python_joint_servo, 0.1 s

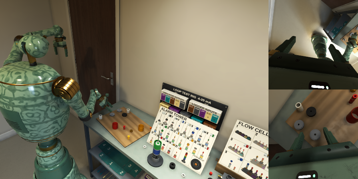R joints 24 -1 -23 80 5 -118 -58, 503 -238 82, 28 -60 -75, -90 -43 0, 64. L joints 130 37 -111 71 160 -126 75, 518 287 507, 0 0 -100, 0 -100 0, 110. Torso joints 420. Base. Camera -561 -900 943, 82 34 -46, 40 -91 4
right.servo_j([0.420, -0.022, -0.400, 1.404, 0.081, -2.060, -1.019])
right.gripper.move(0.064)
left.servo_j([2.264, 0.650, -1.939, 1.243, 2.795, -2.195, 1.318])
left.gripper.move(0.110)
torso.move(0.420)
base.move(0.000, 0.000, 0.000)

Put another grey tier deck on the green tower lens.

right.servo_j([0.423, -0.015, -0.404, 1.386, 0.082, -2.039, -1.017])
